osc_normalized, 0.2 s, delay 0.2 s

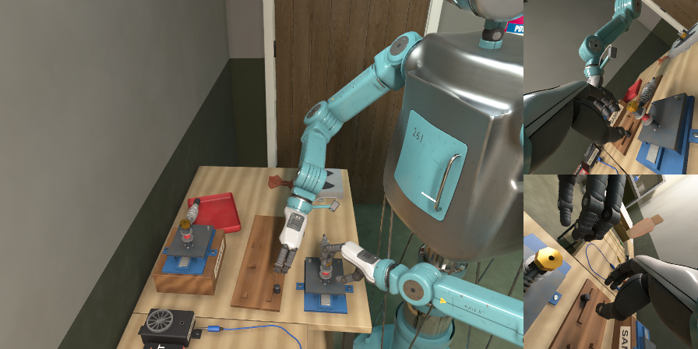R 443 -46 106, 28 -9 -96, 51 86 7, 38, tips 15 20 124, 24 73 125, 7 74 126. L 341 32 125, 40 -44 -80, -36 73 -58, 32, tips 16 -23 124, 24 -71 125, 6 -71 125. Base. Camera 657 649 825, -20 -82 -53, -97 25 -3

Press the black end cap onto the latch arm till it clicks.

[0.028, 0.009, -0.083, -0.038, -0.007, 0.070, 0.21, 0.000, 0.000, 0.000, 0.000, 0.000, 0.000, 0.000, 0.000, 0.000, 0.000, 0.000, 0.000, 0.000, 0.000, 0.000, 0.33, 0.000, 0.000, 0.000, 0.000, 0.000, 0.000, 0.000, 0.000, 0.000, 0.000, 0.000, 0.000]
